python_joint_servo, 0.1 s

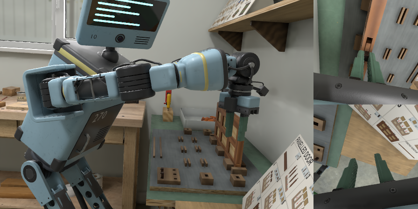R joints 131 18 -89 53 97 -101 -19, 645 -178 271, 0 0 -100, 82 -57 0, 35. L joints 136 43 -99 76 -78 97 -37, 590 322 257, 1 0 -100, -94 -35 -1, 9. Torso joints 391. Base. Camera 700 -1040 504, -33 93 -18, 94 35 6
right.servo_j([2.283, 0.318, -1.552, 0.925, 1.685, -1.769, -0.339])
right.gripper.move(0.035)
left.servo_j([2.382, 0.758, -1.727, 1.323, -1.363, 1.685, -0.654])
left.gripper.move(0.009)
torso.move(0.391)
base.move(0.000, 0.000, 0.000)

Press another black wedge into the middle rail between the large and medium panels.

right.servo_j([2.283, 0.312, -1.552, 0.914, 1.685, -1.771, -0.344])
left.servo_j([2.371, 0.758, -1.743, 1.325, -1.361, 1.668, -0.658])
left.gripper.move(0.000)
